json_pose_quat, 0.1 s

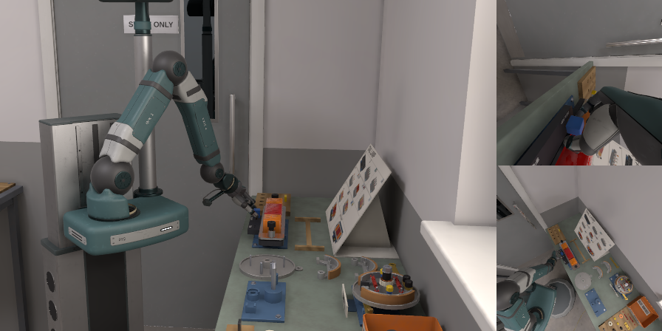R 51 513 41, 49 48 -72, -73 68 -4, 26, tips 14 18 124, 15 75 125, 6 43 70. Base. Camera 1412 -646 627, -75 62 -23, 64 77 1
{"arm": {"position": [0.051, 0.513, 0.041], "rotation": [0.348, -0.379, 0.848, 0.130], "gripper": 0.026, "thumb": [0.014, 0.018, 0.124], "index": [0.015, 0.075, 0.125], "middle": [0.006, 0.043, 0.070]}, "base": [0.000, 0.000, 0.000]}

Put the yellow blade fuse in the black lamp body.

{"arm": {"position": [0.051, 0.514, 0.048], "gripper": 0.024, "thumb": [0.015, 0.019, 0.124], "index": [0.015, 0.074, 0.125], "middle": [0.006, 0.043, 0.073]}}
